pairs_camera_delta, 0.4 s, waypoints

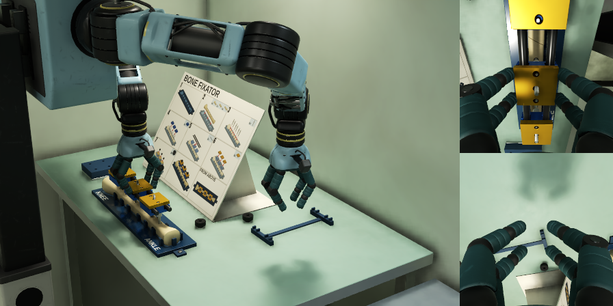R 127 102 1506, 0 93 38, -95 12 -29, 24, tips 18 -20 131, 19 21 131, -19 20 131, -19 -20 131. L -225 76 1698, 1 93 37, -85 20 -48, 46, tips 19 31 130, 19 -32 131, -19 -32 131, -19 31 131. Base. Camera 795, 0 -93 -37

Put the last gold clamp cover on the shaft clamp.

R: position x=-24 y=-36 z=+2 rotation rx=+0.5 ry=-17.9 rz=-7.1 grip=+15 thumb thumb_x=+0 thumb_y=-8 thumb_z=+0 index index_x=+0 index_y=+7 index_z=+0 middle middle_x=+0 middle_y=+8 middle_z=+0 ring ring_x=+0 ring_y=-8 ring_z=+0 | L: position x=+0 y=+1 z=+0 grip=+5 thumb thumb_x=+0 thumb_y=+3 thumb_z=+0 index index_x=+0 index_y=-3 index_z=+0 middle middle_x=+0 middle_y=-3 middle_z=+0 ring ring_x=+0 ring_y=+3 ring_z=+0 | base forward=+0 left=+0 turn_left=+0.0
